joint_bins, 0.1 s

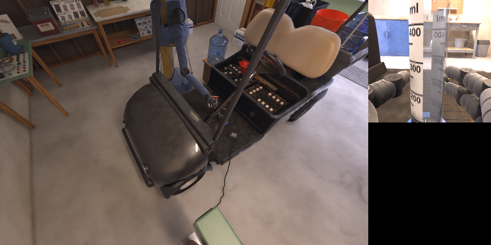R joints 11 19 24 55 21 12 110, 763 -921 428, 66 -75 0, -75 -66 -4, 54, tips 0 -42 177, 15 34 178, -15 35 178. Torso joints 515. Base. Camera 475 -2092 1822, -10 58 -81, 99 17 0

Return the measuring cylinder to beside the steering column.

126 127 128 131 129 127 128 97 128 127 128 128 129 128 128 129 128 128 128 128 128
